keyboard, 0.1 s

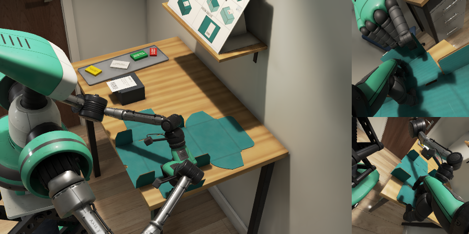R 2 1185 980, -2 100 6, -42 -7 91, 28, tips 15 19 106, 16 79 108, 6 44 74, -10 40 66, -21 39 59. L 40 1254 1069, -1 100 4, -49 -4 87, 31, tips 16 -15 108, 16 -78 108, 6 -44 74, -10 -40 66, -22 -39 60. Base. Camera 1255, 1 66 75, 100 -2 0

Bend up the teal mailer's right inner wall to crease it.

R> a3 r1 w6 thumb 0 -1 1 L> z8
